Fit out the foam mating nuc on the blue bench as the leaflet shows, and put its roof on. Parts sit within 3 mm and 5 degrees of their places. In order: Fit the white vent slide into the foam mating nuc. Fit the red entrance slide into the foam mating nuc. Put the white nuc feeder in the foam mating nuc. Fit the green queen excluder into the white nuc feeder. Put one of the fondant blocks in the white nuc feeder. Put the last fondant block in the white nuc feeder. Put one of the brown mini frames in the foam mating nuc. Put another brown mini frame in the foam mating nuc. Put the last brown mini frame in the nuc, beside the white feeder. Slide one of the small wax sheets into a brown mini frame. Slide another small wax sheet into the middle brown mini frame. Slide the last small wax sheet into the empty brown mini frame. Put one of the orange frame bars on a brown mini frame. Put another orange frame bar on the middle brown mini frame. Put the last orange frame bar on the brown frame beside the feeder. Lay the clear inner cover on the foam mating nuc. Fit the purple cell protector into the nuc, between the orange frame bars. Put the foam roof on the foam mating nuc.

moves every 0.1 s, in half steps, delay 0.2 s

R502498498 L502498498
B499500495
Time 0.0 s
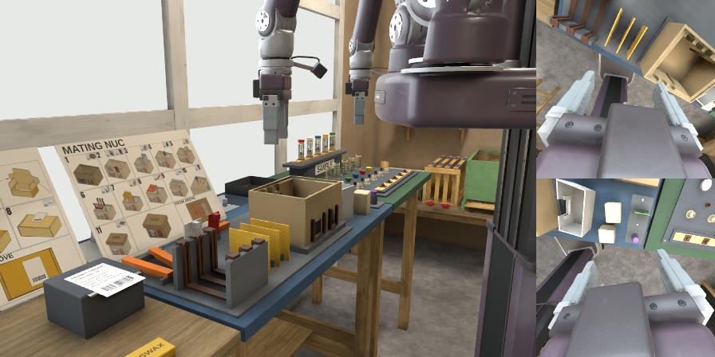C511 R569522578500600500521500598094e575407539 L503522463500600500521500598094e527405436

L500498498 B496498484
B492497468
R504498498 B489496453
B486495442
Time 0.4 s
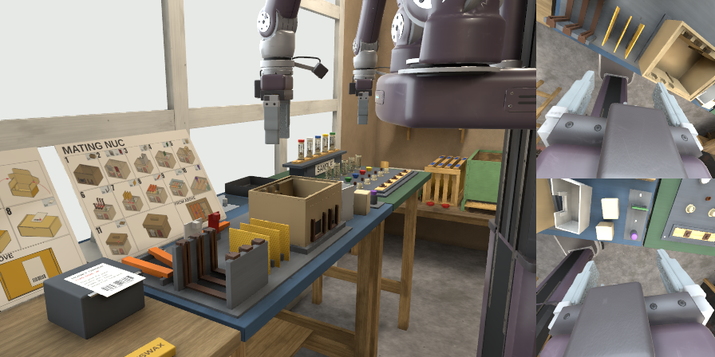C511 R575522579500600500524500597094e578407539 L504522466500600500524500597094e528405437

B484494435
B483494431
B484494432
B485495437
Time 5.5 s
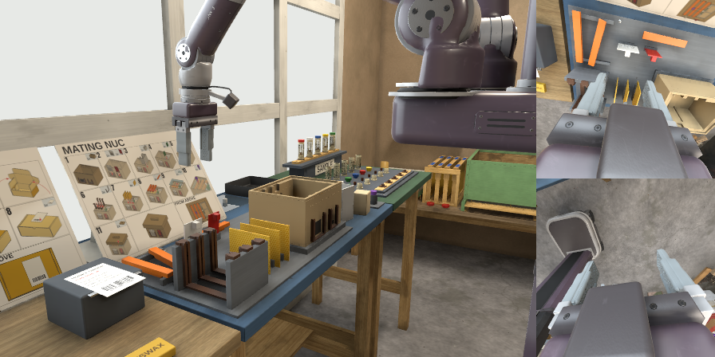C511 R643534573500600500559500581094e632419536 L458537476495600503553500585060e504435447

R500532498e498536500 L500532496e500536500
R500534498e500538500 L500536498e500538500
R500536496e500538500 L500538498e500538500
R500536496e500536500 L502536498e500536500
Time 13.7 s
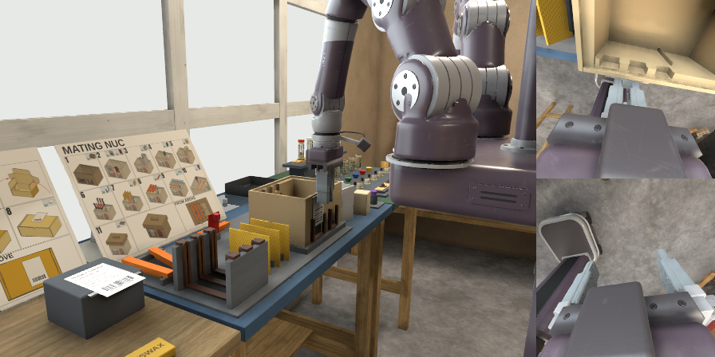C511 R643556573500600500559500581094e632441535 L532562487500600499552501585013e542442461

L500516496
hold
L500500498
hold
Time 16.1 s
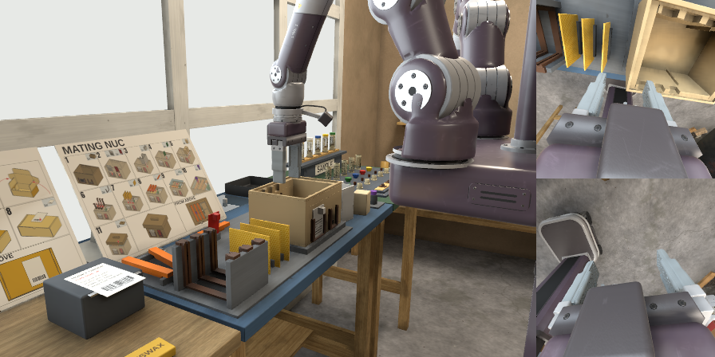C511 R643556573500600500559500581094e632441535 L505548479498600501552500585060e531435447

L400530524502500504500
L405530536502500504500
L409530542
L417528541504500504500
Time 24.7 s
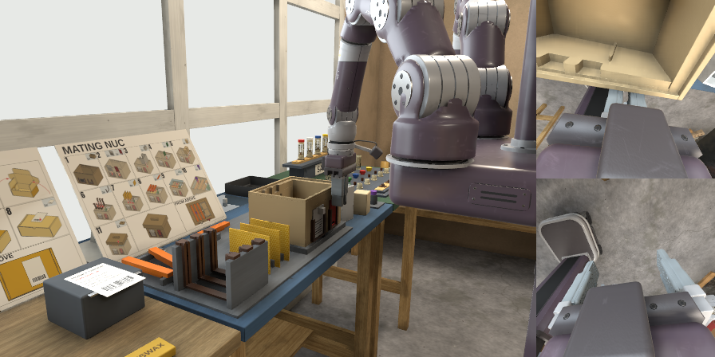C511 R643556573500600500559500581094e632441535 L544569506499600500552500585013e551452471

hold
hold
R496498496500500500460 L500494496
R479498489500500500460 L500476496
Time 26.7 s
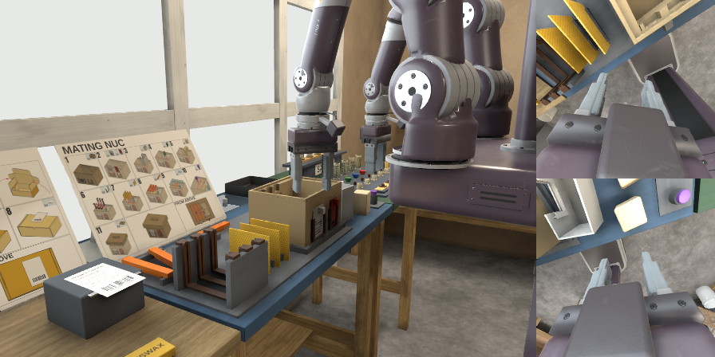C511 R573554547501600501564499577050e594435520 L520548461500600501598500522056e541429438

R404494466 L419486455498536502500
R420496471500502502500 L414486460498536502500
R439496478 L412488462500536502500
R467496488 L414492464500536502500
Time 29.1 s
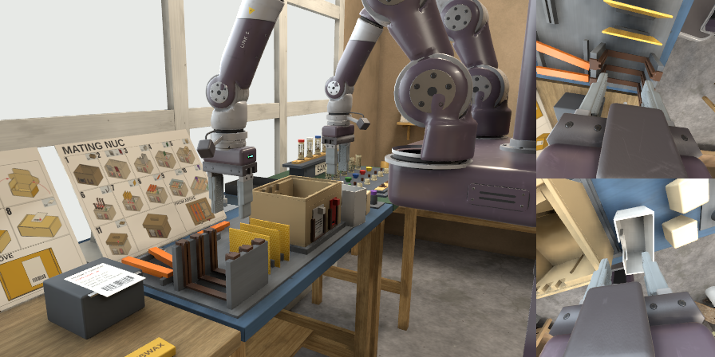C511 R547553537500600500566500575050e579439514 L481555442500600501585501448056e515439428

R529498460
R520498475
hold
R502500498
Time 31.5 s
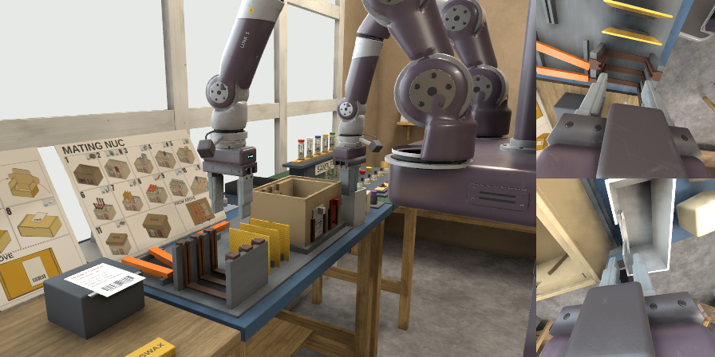C511 R553567528499600500567500574005e575445514 L481555442500600501585501448056e515439428

hold
hold
R502476500
R502448500
R502422498
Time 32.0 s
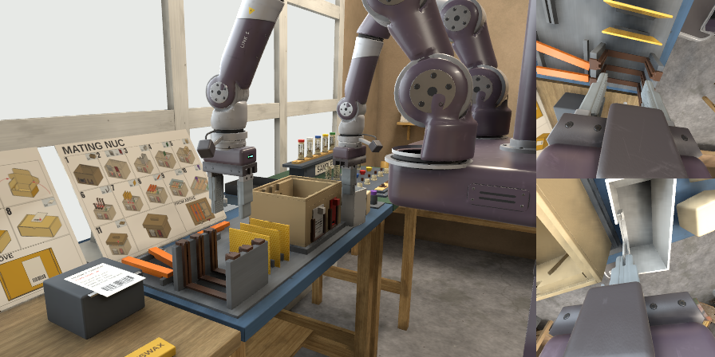C511 R553566528500600500567500574003e575445514 L481555442500600501585501448056e515439428

R502404498
R500394500
R498392498
R485398489
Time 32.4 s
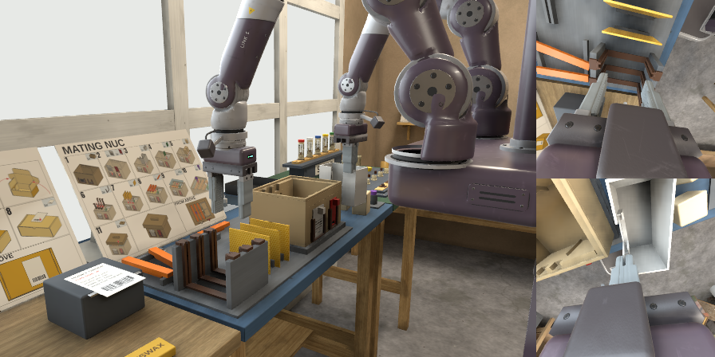C511 R553549528499600500567501574003e584434508 L481555442500600501585501448056e515439428

R467410478500496500500
R442440462500488500500
R423470449500482500500
R415494444498482500500
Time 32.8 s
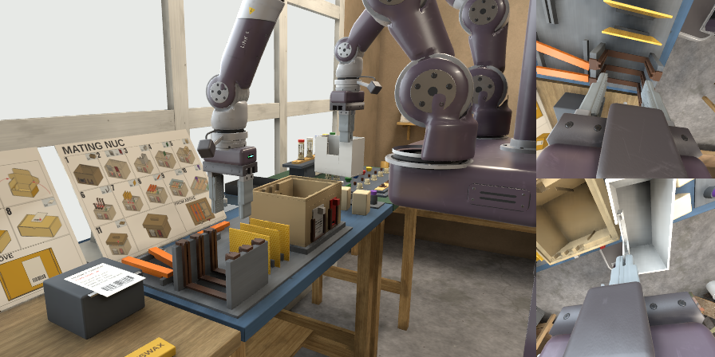C511 R548528525499600501565500576003e594425500 L481555442500600501585501448056e515439428

R417506444498484502500
R439514456500488502500
R464516472500492502500
R485510487
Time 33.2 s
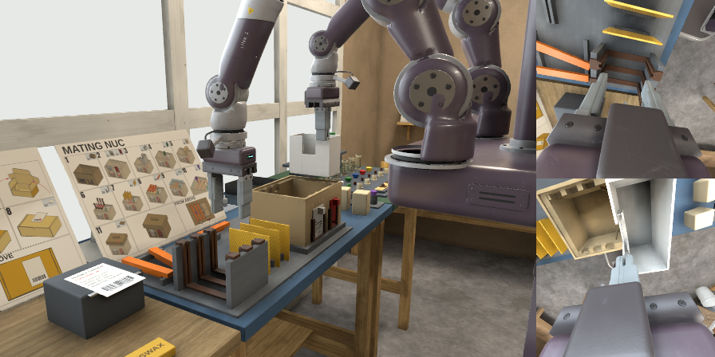C511 R531528513501600500555499583003e585428497 L480555442500600501585501448056e515439428

hold
R500500500
hold
hold
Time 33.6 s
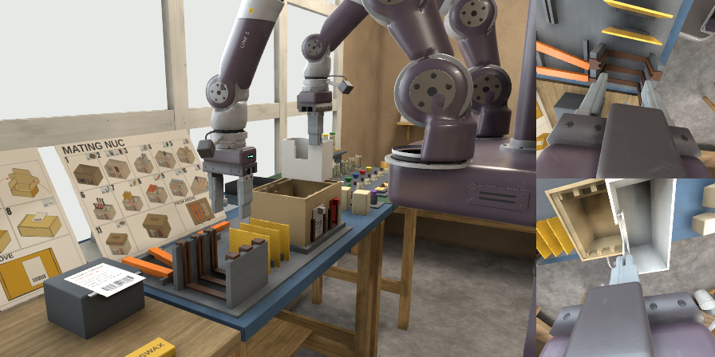C511 R528530510500600500553500585003e581430496 L481555442500600501585501448056e515439428

R502510500
R504520500500498500500
R504520500
R502518500
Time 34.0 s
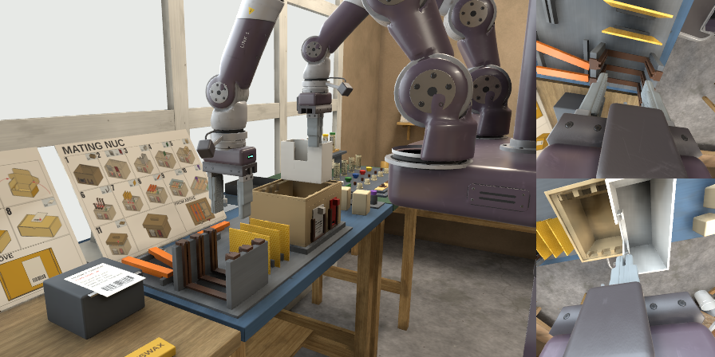C511 R527532510500600500553500585003e580430496 L481555442500600501585501448056e515439428

R502522498
R502528498
R504536500
R504542500
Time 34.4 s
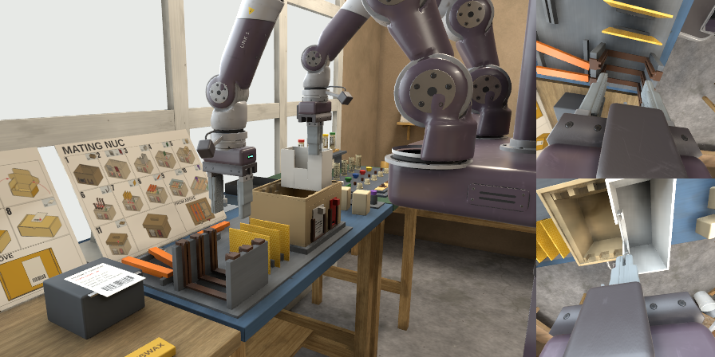C511 R527537510500600500553500585003e577432497 L481555442500600501585501448056e515439428

R502546500
R502546500
R502546500
R504546498
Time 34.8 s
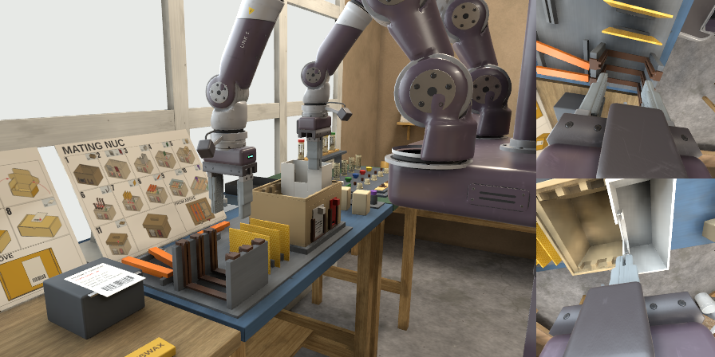C511 R527548510500600500553500585003e571438499 L481555442500600501585501448056e515439428

R504544498
R502540500
R502532500
R502520500
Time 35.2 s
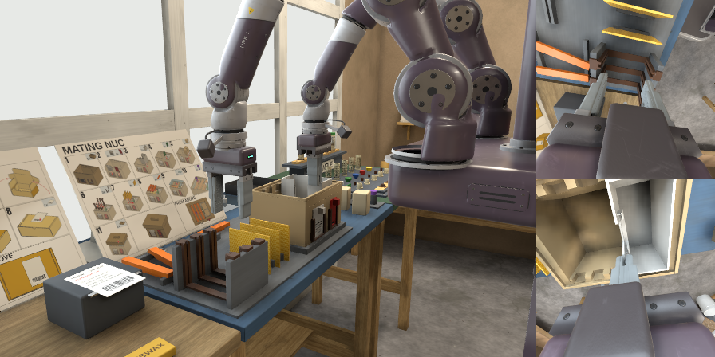C511 R527557510500600500553500585003e567442500 L481555442500600501585501448056e515439428

hold
hold
hold
hold
R504498500
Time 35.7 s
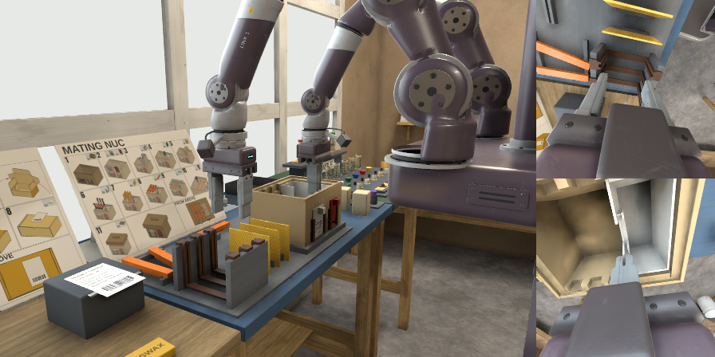C511 R527561510500600500553500585003e565446500 L481555442500600501585501448056e515439428

hold
hold
hold
R504498500500500500516
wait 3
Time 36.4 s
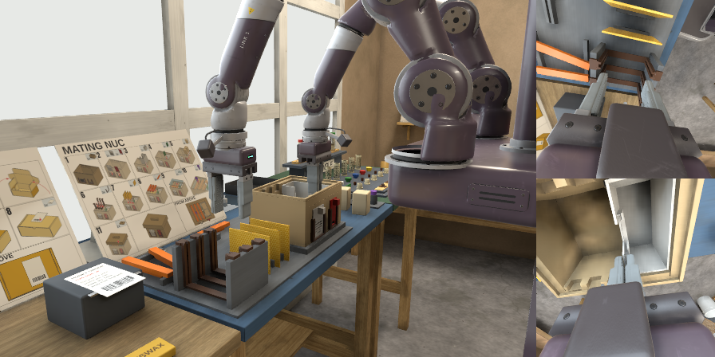C511 R528561510500600500553500585019e565446501 L481555442500600501585501448056e515439428

R502488500
R502468500
R504452504500490500500
R507448511500476500500
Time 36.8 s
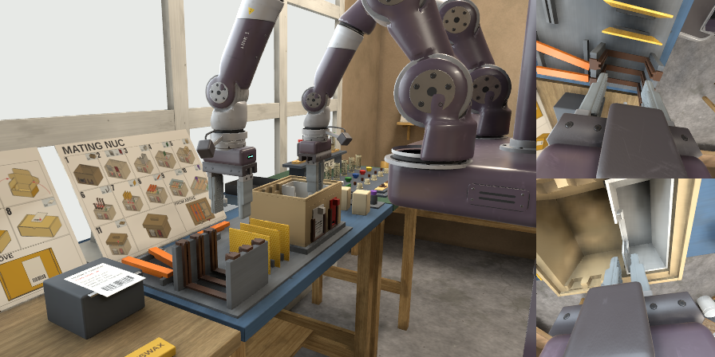C511 R528559510500600500553500585019e565445500 L481555442500600501585501448056e515439428

R514460527500468500500
R523482548500466500500
R530498560500466500532
R532508566500464500500
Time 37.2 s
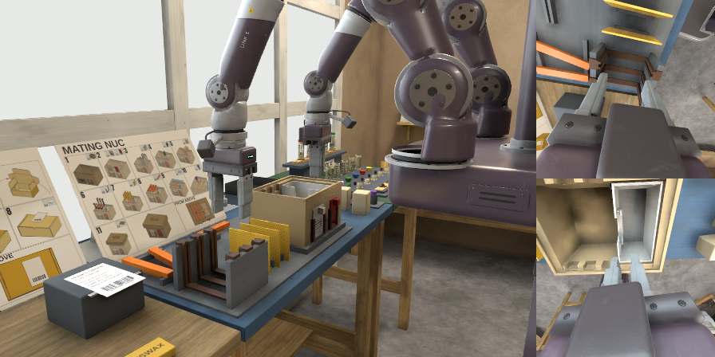C511 R530550515500600500536500593019e571439501 L481555442500600501585501448056e515439428

R534510568502464500500
R533512570502466500500
R533512570502466500500
R533512570502464500500
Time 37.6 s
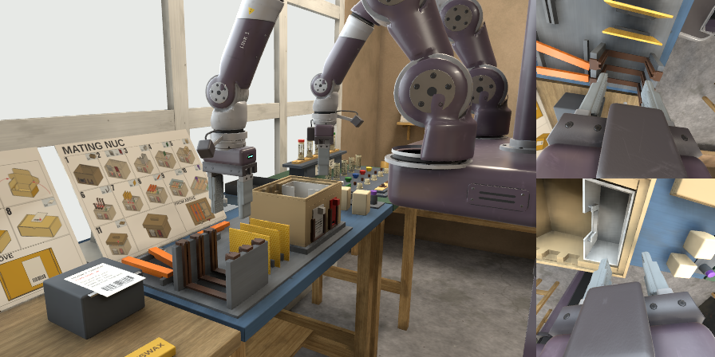C511 R537552531500600500507501600051e575440511 L481555442500600501585501448056e515439428

R535512570502464500500
R535512570502466500500
R534512568502466498500
R533512570502466500500
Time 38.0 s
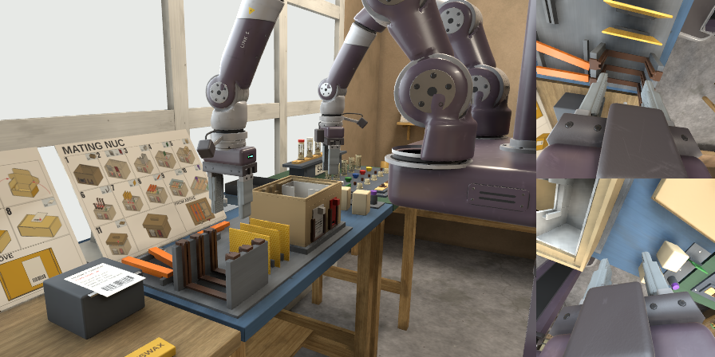C511 R544555547499600499481500598051e577443520 L481555442500600501585501448056e515439428

R533512570502464500500
R533512570502464500500
R533512570502466500500
R534512568502466500500
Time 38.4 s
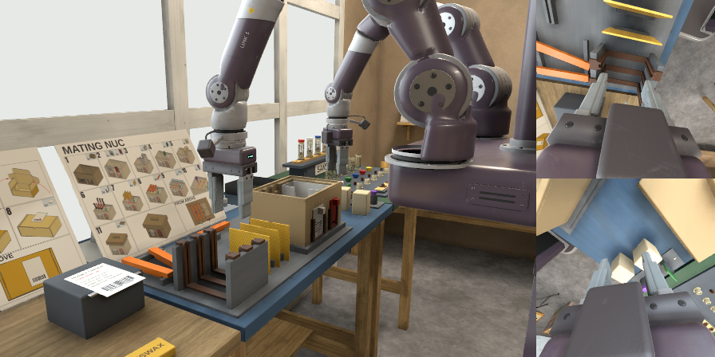C511 R551558562500600499455500589051e580447529 L481555442500600501585501448056e515439428

R532512568502464500500
R531512570502464500500
R533512570502466500500
R533512570502466500500
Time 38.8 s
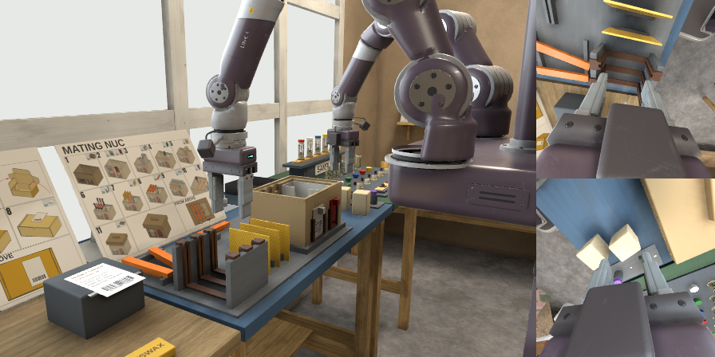C511 R557560575499600499436500577051e583451536 L481555442500600501585501448056e515439428

R532512564502468500500
R526510556502472500500
R518506537502480500500
R509500517
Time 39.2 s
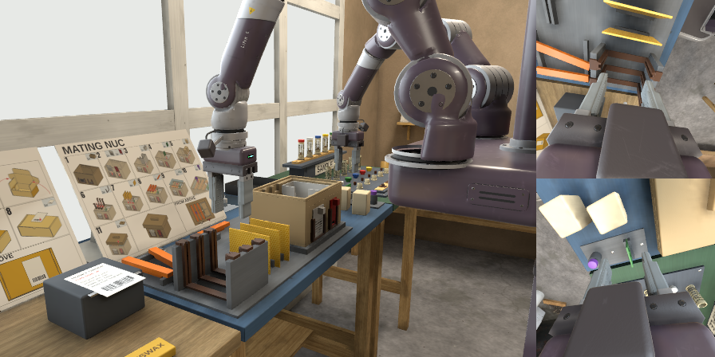C511 R563563590499600499419500559051e587457545 L481555442499600501585501448056e515439428

R502498504502498500500
hold
hold
hold
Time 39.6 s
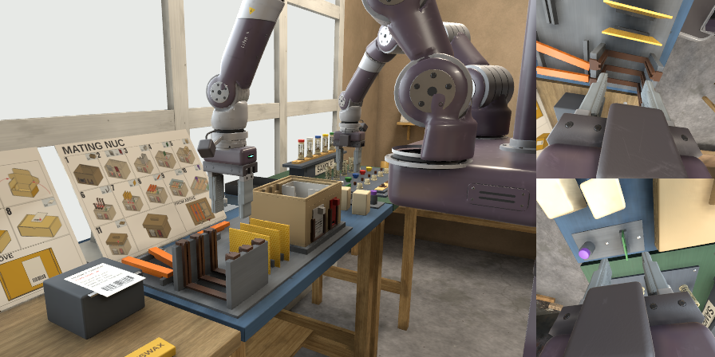C511 R565564594499600500415500553051e588460547 L481555442500600501585501448056e515439428

hold
R500498498
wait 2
R500522496502500500472
R502546496
R502552498502500502500
R500546498
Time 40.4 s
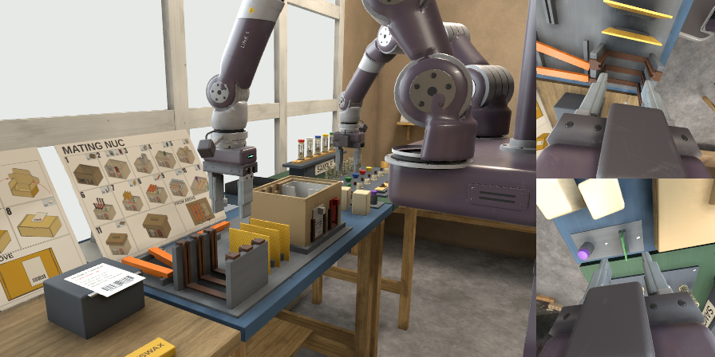C511 R565567594500600500415499553034e587463548 L481555442500600501585501448056e515439428

R500540498
R502532498
R502518498
hold
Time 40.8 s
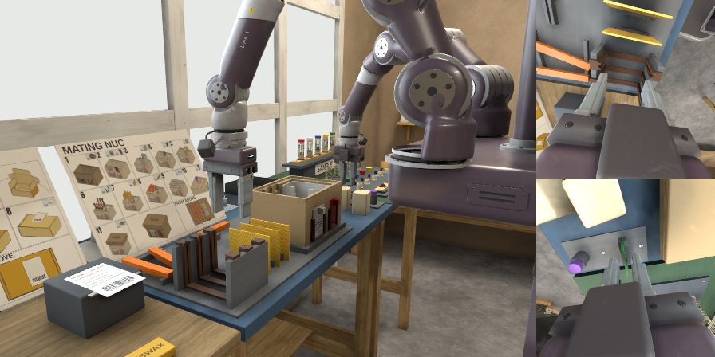C511 R565577594499600501415499553023e587468550 L481555442500600501585501448056e515439428

hold
R500496498500500500478
hold
hold
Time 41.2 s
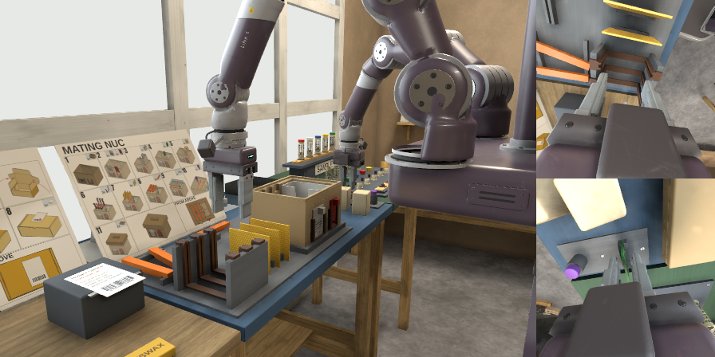C511 R565579594499600501415498553023e586470551 L481555442500600501585501448056e515439428

hold
hold
R500498500
hold
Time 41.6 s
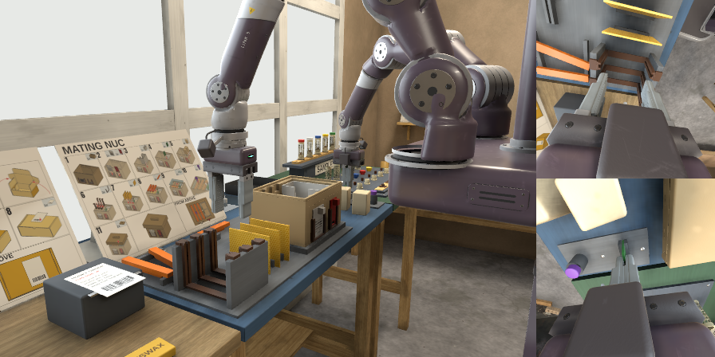C511 R565579594499600501415499553002e586470551 L481555442500600501585501448056e515439428

hold
R500476500
R500450500
R498430496500512502500
R495422492498526502500
R491424481496534502500
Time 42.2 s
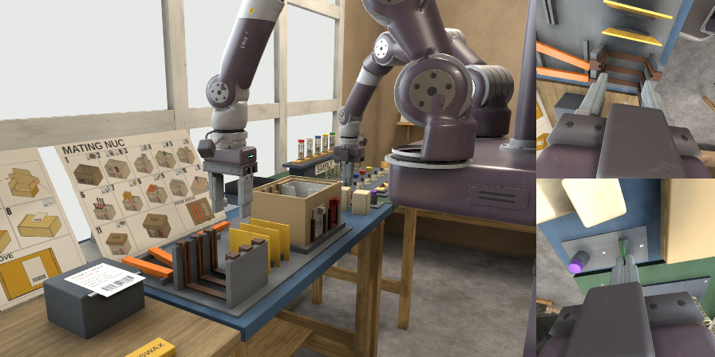C511 R565574594499600501415499553003e587467550 L481555442500600501585501448056e515439428

R486432469496536502500
R479444457496538504500
R472454444498538504500
R464468432498538504500
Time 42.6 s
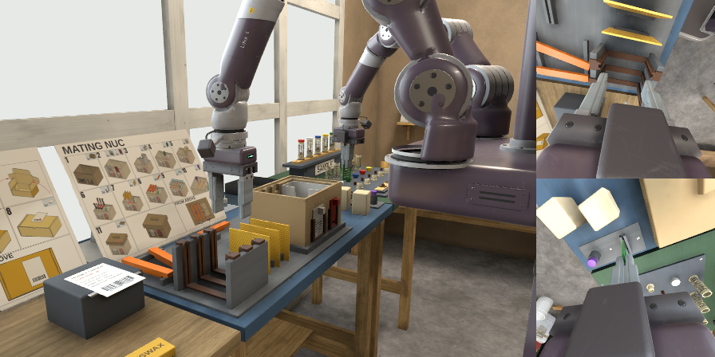C511 R563559590497600500429498571002e588455544 L481555442500600501585501448056e515439428

R457476423498538504500
R455480419498538504500
R455482417496538504500
R455482417498538504500
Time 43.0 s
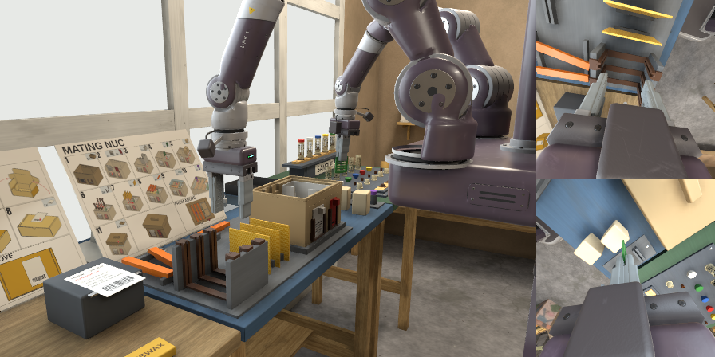C511 R554551575494600501456496590002e586444531 L481555442500600501585501448056e515439428

R455484417498538504500
R455484415498538506500
R455482417498538506500
R455482417498538504500
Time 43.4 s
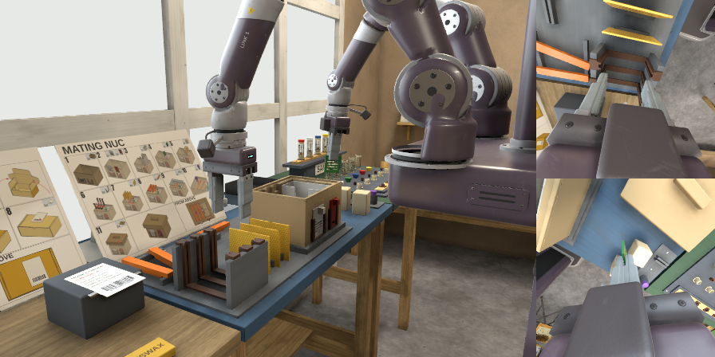C511 R544547557491600502483496598002e582439520 L481555442500600501585501448056e515439428

R455484417496538504500
R457484419496538506500
R457484419498538506500
R455484417498538504500
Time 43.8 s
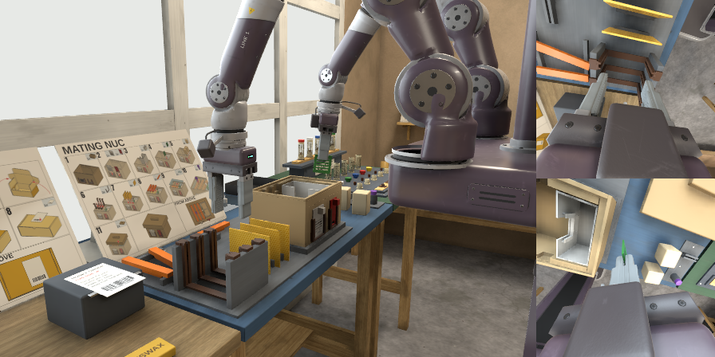C511 R535544542489599504508497600002e580436512 L481555442500600501585501448056e515439428

R457484419498538504500
R463490429498534504500
R468498442498530504500
R480516463498522504500
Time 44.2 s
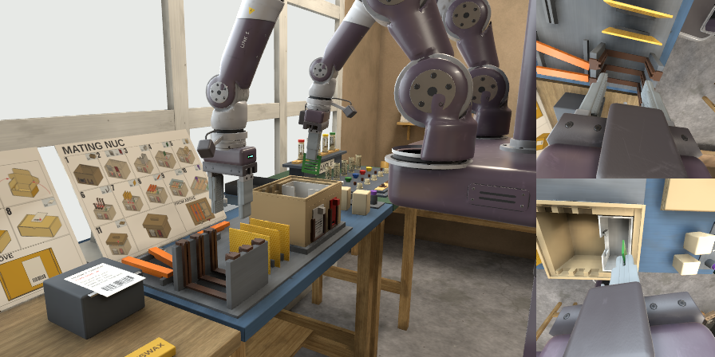C511 R526541524488599507536498593002e578434502 L481555442500600501585501448056e515439428

R493528484500516504500
R500522496
hold
hold
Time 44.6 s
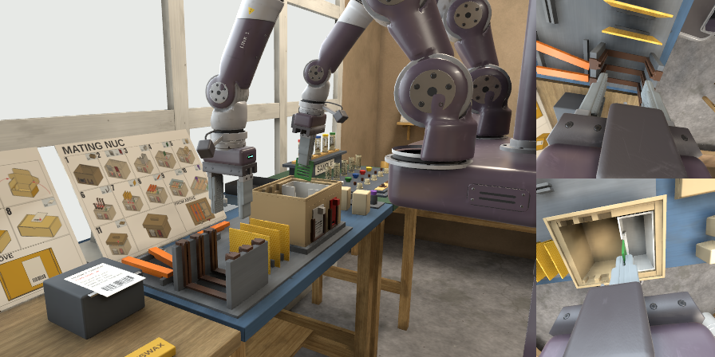C511 R521544516487599509552499585002e574436498 L481555442500600501585501448056e515439428

hold
hold
hold
R504498502
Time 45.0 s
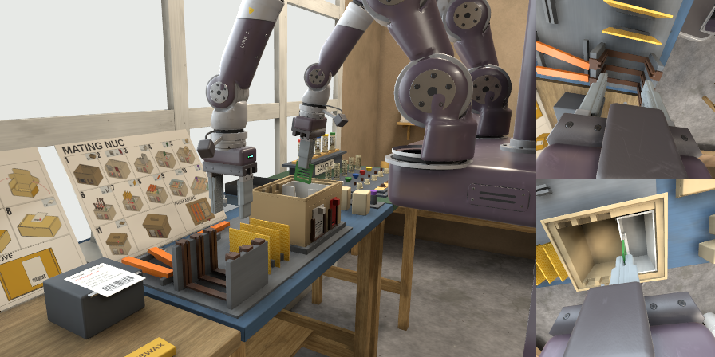C511 R521545516487599509553500585002e573437498 L481555442500600501585501448056e515439428

hold
hold
hold
R500504498498500500500
R500510496
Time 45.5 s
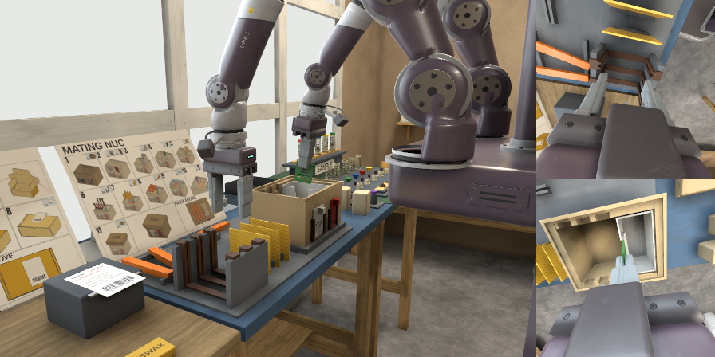C511 R521545516487599509553500585002e574436499 L481555442500600501585501448056e515439428

R500508498
R502504500
R502506500
R504508498
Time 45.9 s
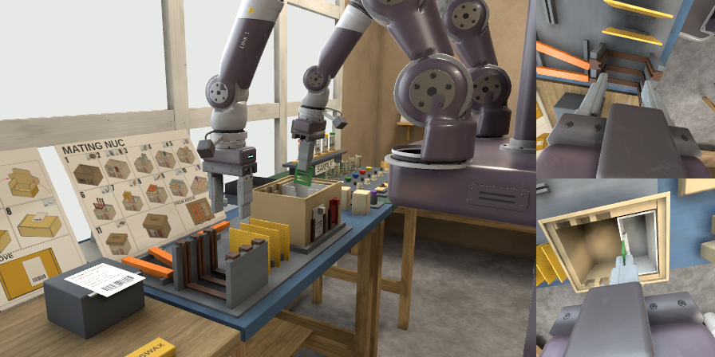C511 R521547516487599508553500585002e572437499 L481555442500600501585501448056e515439428

R504508498
R506506498
R504506500496500496500
R500508502493500489500
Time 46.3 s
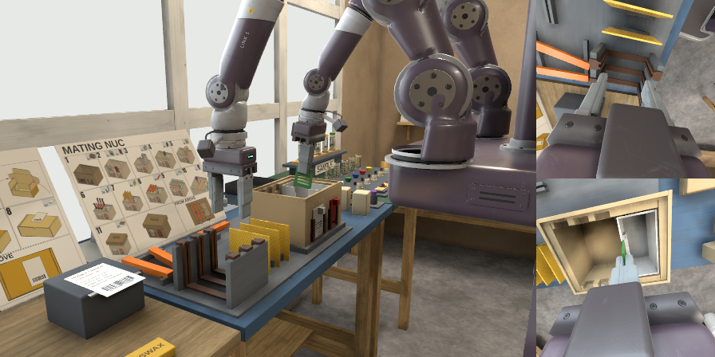C511 R521549516487599508552500585002e571439499 L481555442500600501585501448056e515439428

R494510504489500483500
R492510503487500481500
R496506502491500487500
hold
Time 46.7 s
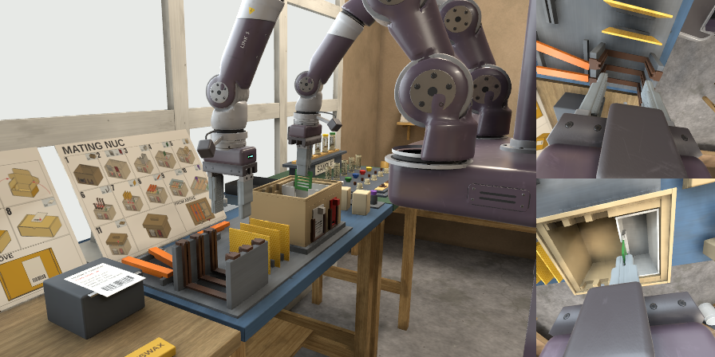C511 R520551516496600502553501585002e568441501 L481555442499600501585501448056e515439428

hold
hold
R502514500
R502530500
